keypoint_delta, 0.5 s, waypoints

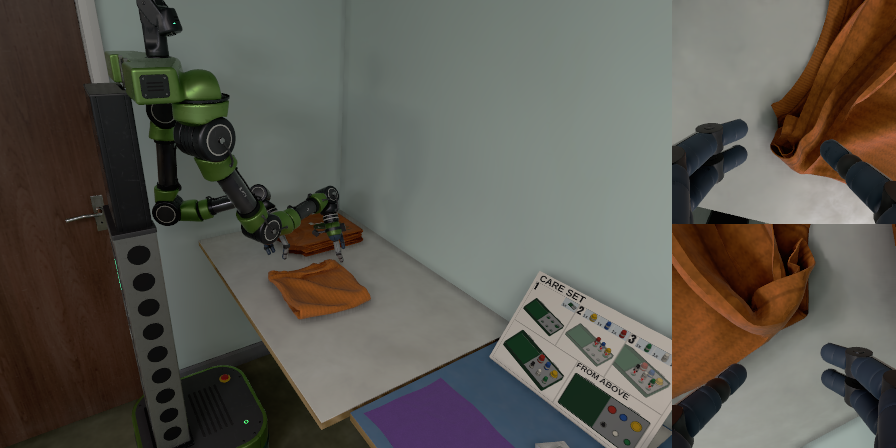R 40 837 1521, 26 95 18, -4 -17 98, 60, tips 0 -39 145, 12 38 147, -12 38 147. L -207 823 1480, 6 100 -4, 75 -7 -66, 59, tips 0 38 145, 12 -37 147, -12 -37 146. Base. Camera 919, 1 42 91, 100 -3 0

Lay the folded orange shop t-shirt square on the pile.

R489511542465498459416526461t500500500i500500500m500500500 L503531465500499488493502493t500500500i500500500m500499500 B500500500
